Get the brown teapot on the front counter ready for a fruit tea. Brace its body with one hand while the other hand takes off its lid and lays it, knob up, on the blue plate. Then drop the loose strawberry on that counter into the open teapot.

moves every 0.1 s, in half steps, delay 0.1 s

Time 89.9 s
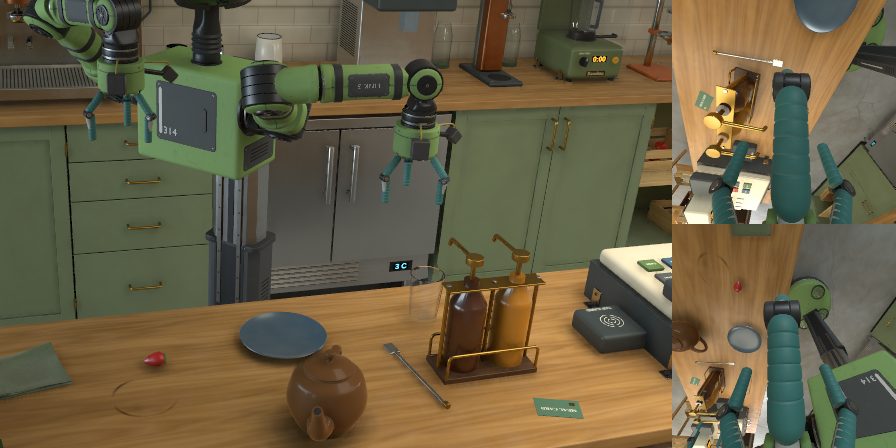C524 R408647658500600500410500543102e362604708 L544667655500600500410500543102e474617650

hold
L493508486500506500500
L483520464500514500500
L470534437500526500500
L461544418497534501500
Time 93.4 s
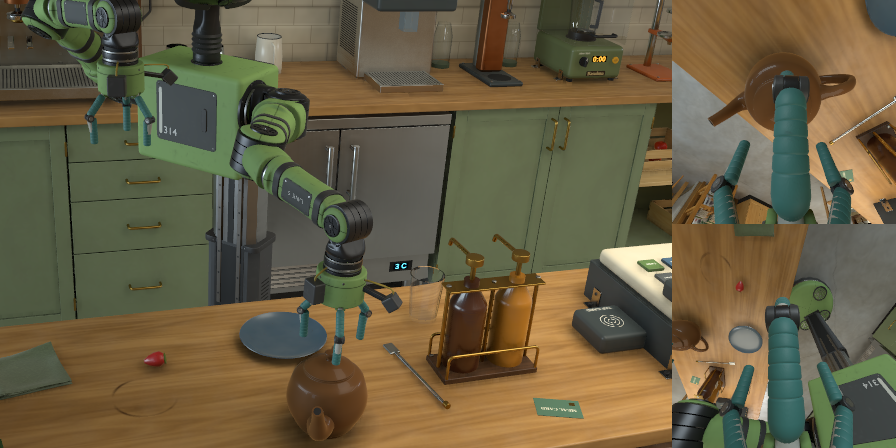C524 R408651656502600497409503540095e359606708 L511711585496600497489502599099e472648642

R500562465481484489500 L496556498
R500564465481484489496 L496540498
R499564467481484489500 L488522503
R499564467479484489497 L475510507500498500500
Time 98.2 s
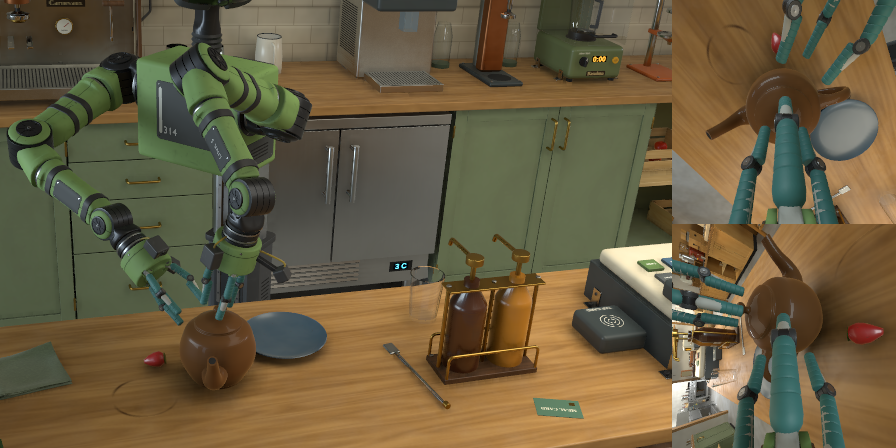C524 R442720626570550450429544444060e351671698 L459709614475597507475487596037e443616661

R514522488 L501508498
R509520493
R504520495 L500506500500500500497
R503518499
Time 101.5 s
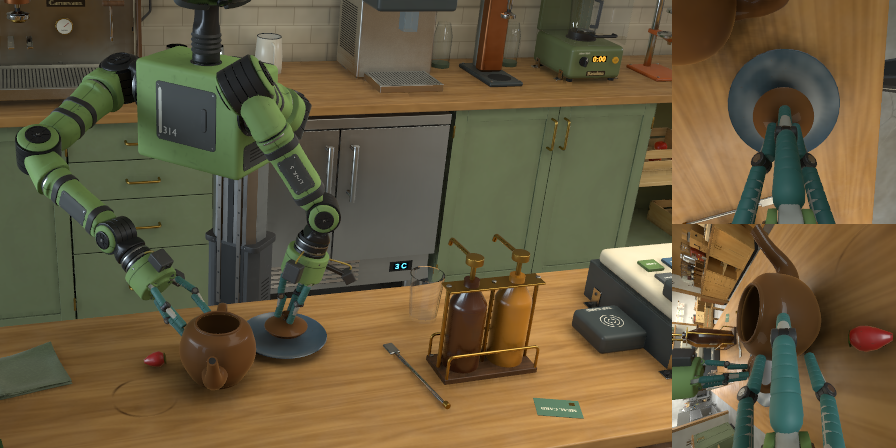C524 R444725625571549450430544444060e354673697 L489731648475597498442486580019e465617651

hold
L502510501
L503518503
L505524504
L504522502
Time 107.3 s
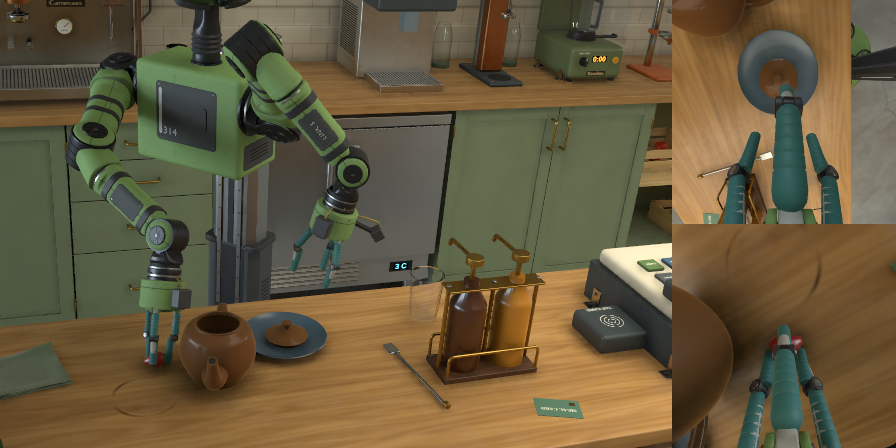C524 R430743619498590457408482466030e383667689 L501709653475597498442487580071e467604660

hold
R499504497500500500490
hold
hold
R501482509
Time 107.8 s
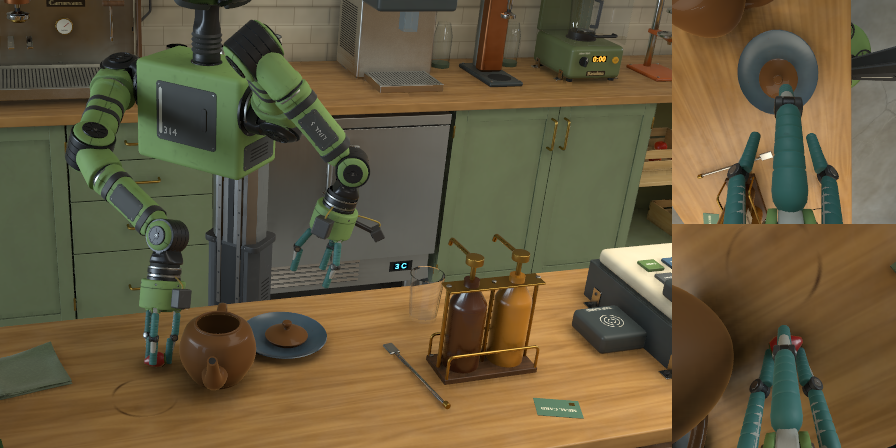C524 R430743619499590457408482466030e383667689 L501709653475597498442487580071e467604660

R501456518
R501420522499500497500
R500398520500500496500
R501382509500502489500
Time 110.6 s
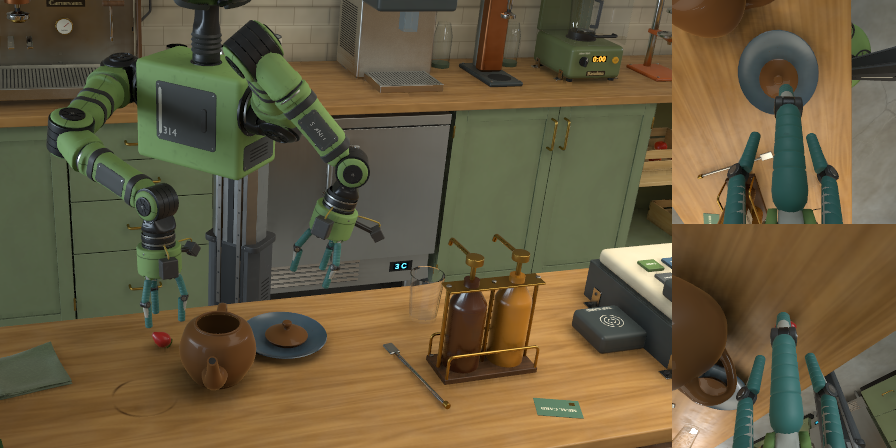C524 R429731638505599489400505499062e374660689 L501709653475597498442487580071e467604660

hold
R500502500499488502500
R501506498498474504500
R501510498498464504500
R501512498498464504500
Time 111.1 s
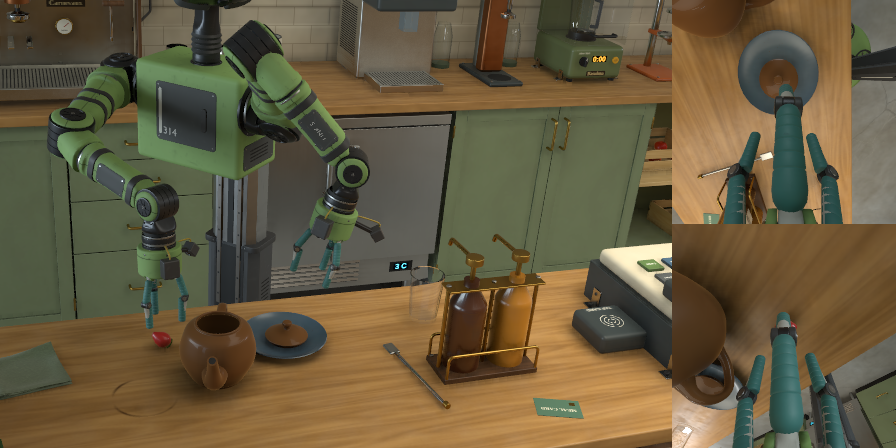C524 R429731637505599489401504489062e374660689 L501709653475597498442487580071e467604660

R499520497498470504500
R500530496498476504500
R501542494499486502500
R504546495
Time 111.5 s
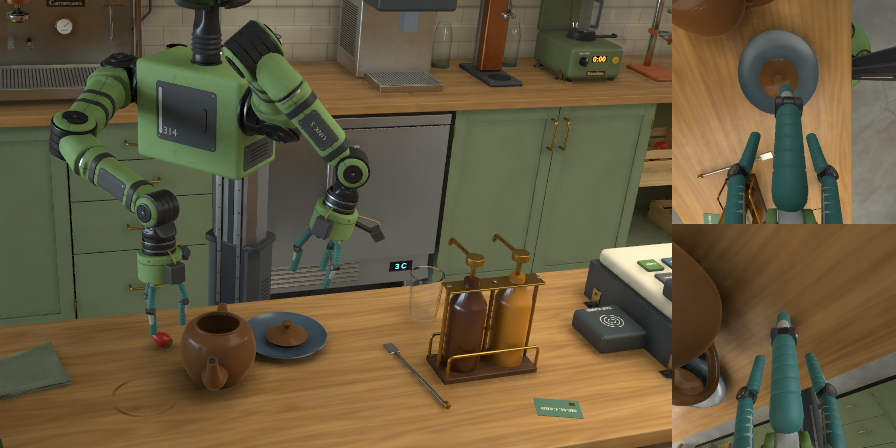C524 R429736637505599489404501471062e376663689 L501709653475597498442487580071e467604660

R503542497
R503532497500500500500
R501518498
R501508498
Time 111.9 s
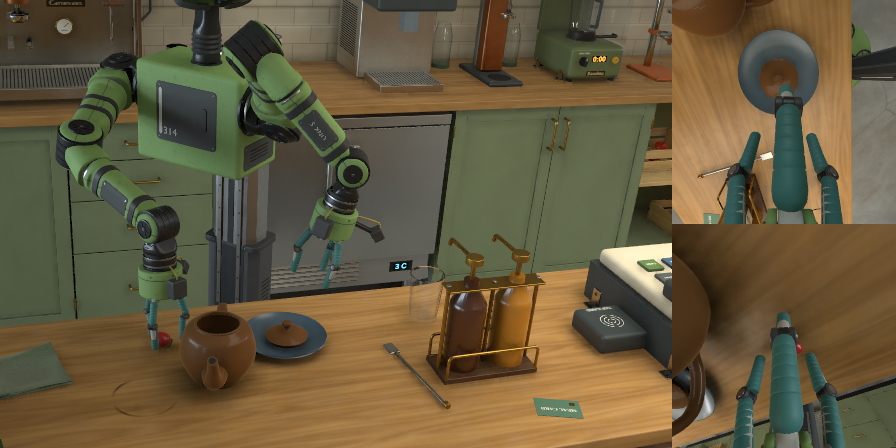C524 R430743636505599489405501470062e379667689 L501709653475597498442487580071e467604660

R500502500
R500500500500500500462
hold
hold
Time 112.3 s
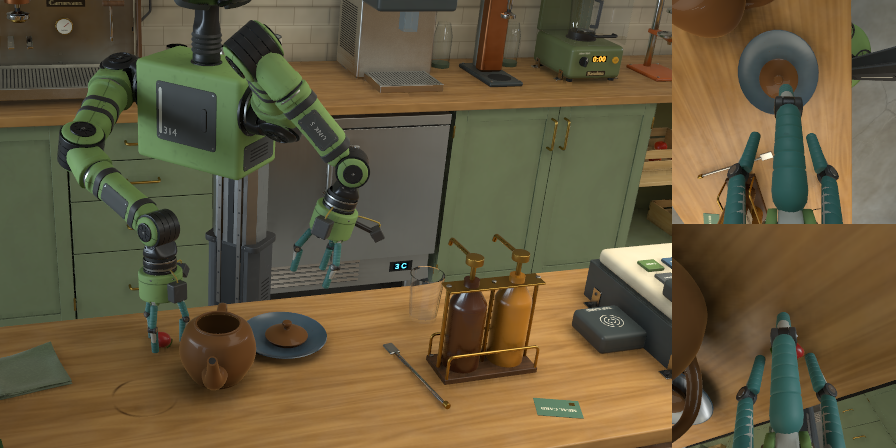C524 R430743636505599489405501470050e379667689 L501709653475597498442487580071e467604660

hold
hold
R500500500500500500493
hold
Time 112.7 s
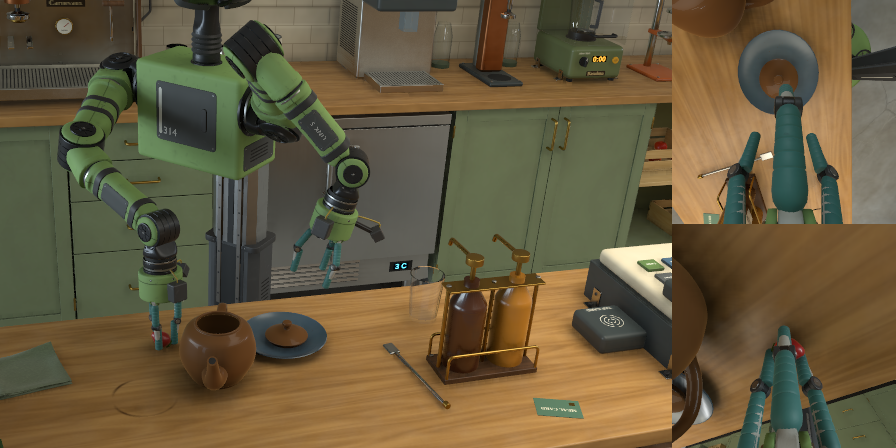C524 R430743636505599489405501470028e379667689 L501709653475597498442487580071e467604660

hold
R499474502
R498446506
R496410505499502497500
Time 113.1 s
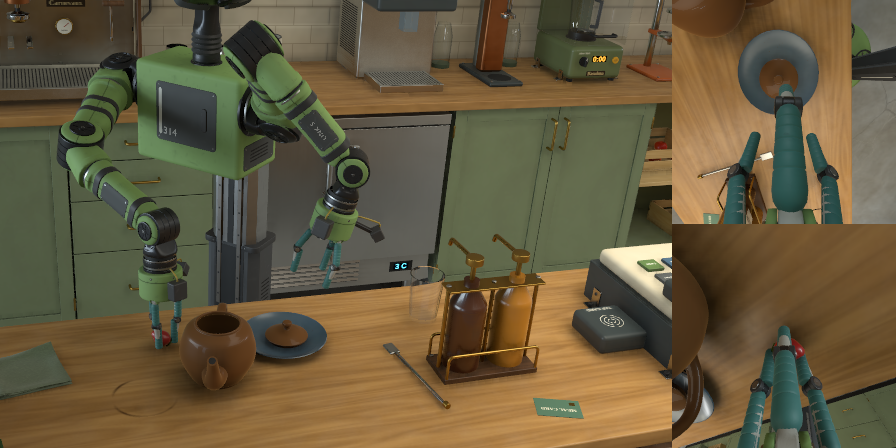C524 R430739636505599489405501470028e377664689 L501709653475597498442487580071e467604660

R498390506496502494500
R501374498492506488500
R508372492490508483500
R522382479488510477500
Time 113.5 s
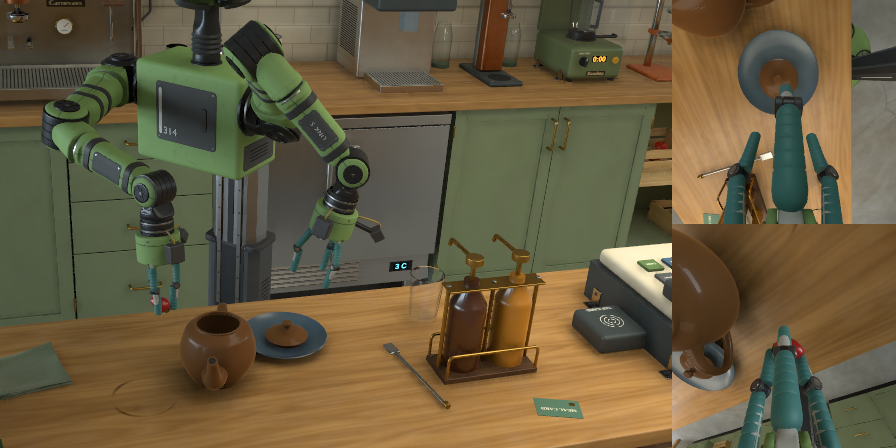C524 R430718637511598484404506473028e369653689 L501709653475597498442487580071e467604660

R541400465485510474500
R562432453482512471500
R574462445479514467500
R586488437478516464500
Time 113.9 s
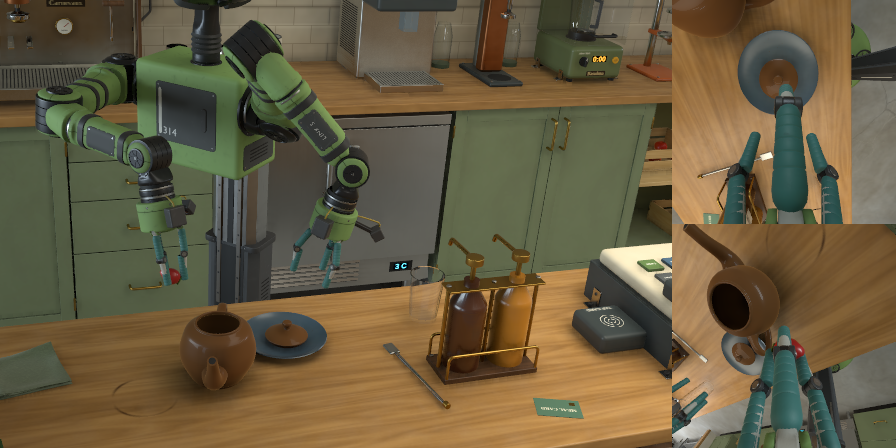C524 R439704629526593474405520478028e370649689 L501709653475597498442487580071e467604660

R588502433478516464500
R583508438478514466500
R571514448479512469500
R552522461485510478500
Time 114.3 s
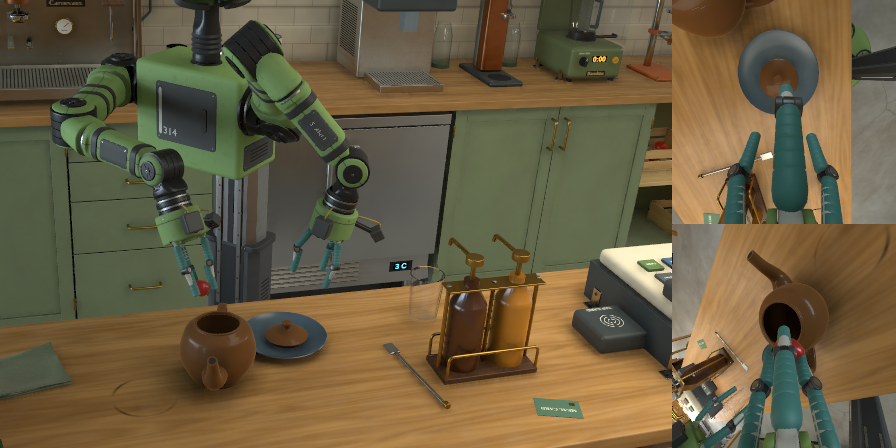C524 R454705619541582460409538483028e378656688 L501709653475597498442487580071e467604660

R533530475
R516524487
hold
hold
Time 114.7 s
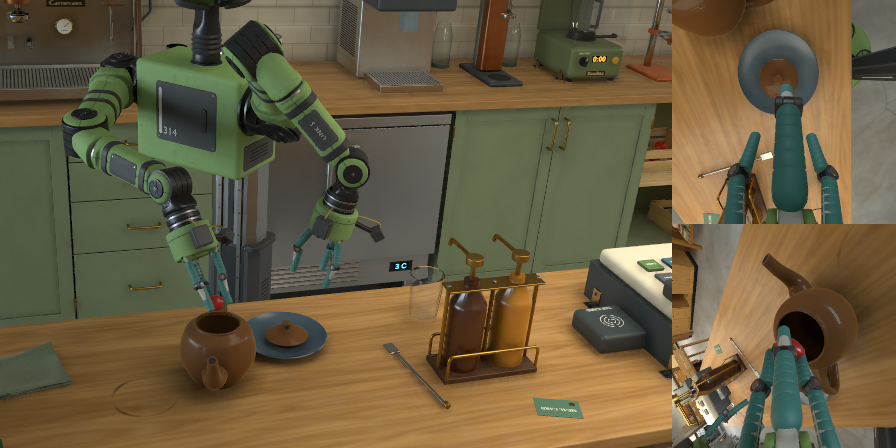C524 R458709615544578456410542484028e382659688 L501709653475597498442487580071e467604660

hold
R503518497
R509534495
R511544494
R511536494
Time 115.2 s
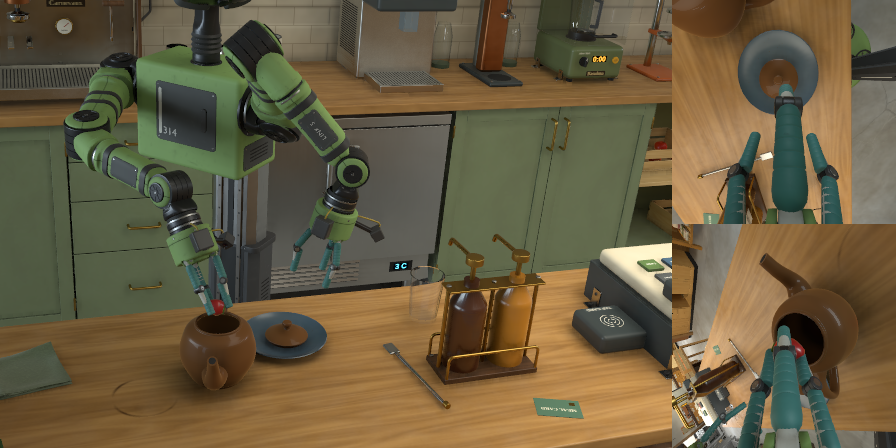C524 R459712615544578456410542484028e384662688 L501709653475597498442487580071e467604660

R507520494
R503508499500500500511
R500500500
hold
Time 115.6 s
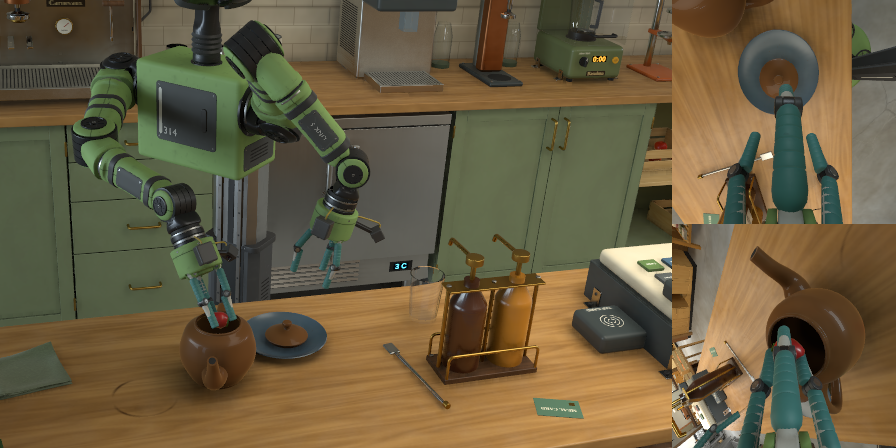C524 R460716614544578456410542484032e386663689 L501709653475597498442487580071e467604660

hold
hold
hold
R500476500
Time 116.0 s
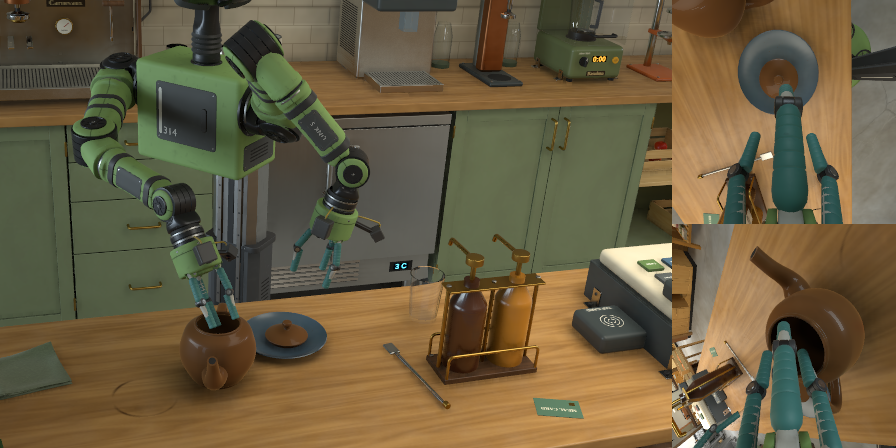C524 R460716614544578456410542484039e386663689 L501709653475597498442487580071e467604660

R500448500
R496412498
R488396497500500500512
R461398490
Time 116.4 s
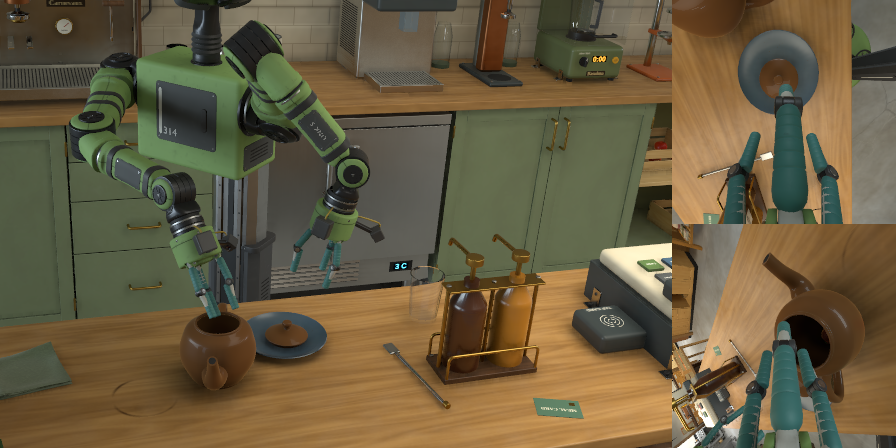C524 R460708614544578456410541484039e385659688 L501709653475597498442487580071e467604660

R432412481500500500523
R408438476
R403456473500498500509
R413472475
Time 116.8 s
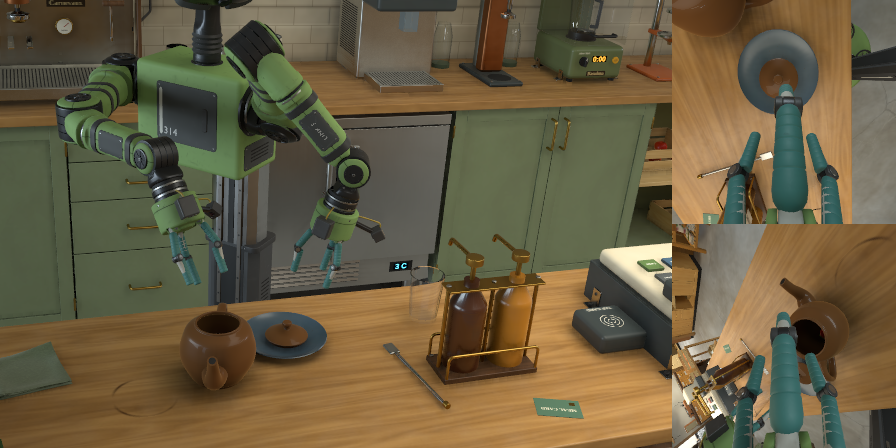C524 R448691611544578456410541484065e375650688 L501709653475597498442487580071e467604660

R428478480500500500500
R459486489
R481494494
R498500499
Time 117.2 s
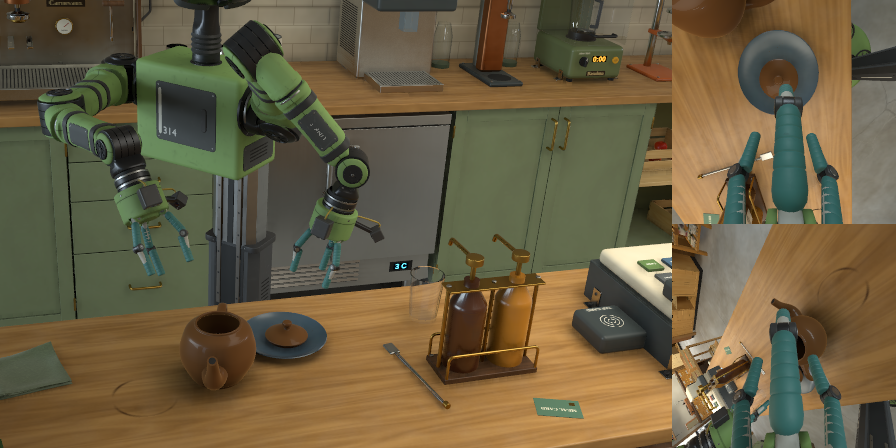C524 R436687607544578456410541484070e370650689 L501709653475597498442487580071e467604660

hold
hold
hold
hold
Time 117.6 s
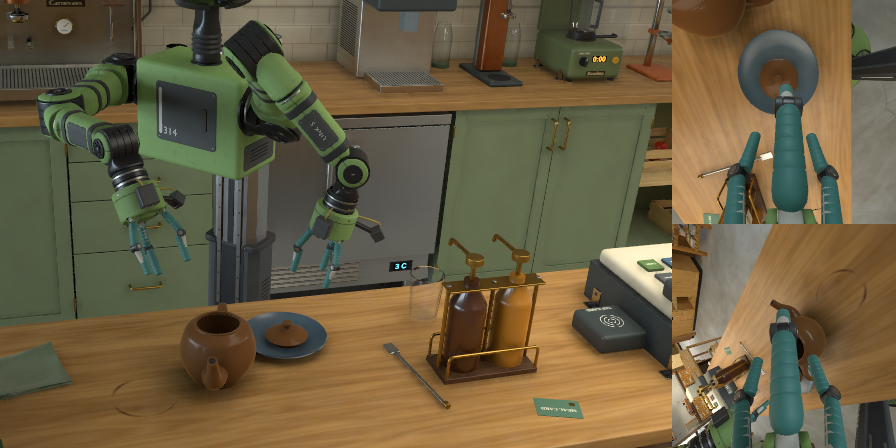C524 R436687607544578456410541484070e370650689 L501709653475597498442487580071e467604660

hold
hold
hold
hold
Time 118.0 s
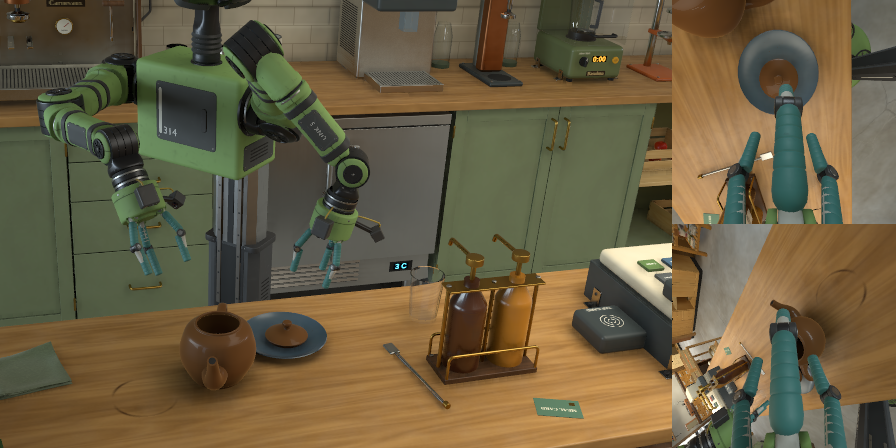C524 R436687607544578456410541484070e370650689 L501709653475597498442487580071e467604660

done
